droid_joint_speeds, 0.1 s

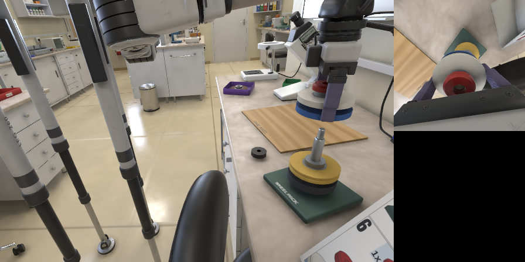R joints 102 100 -85 87 100 -96 -154, 541 -474 970, 0 0 -100, -64 -77 0, 99. Torso joints 602. Base. Camera 176 -765 1140, 26 84 -47, 94 -34 -8

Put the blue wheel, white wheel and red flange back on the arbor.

[0.06, -0.06, -0.10, -0.06, -0.06, 0.09, -0.15, 0.19, 0.001, 0.000, 0.000, 0.00]
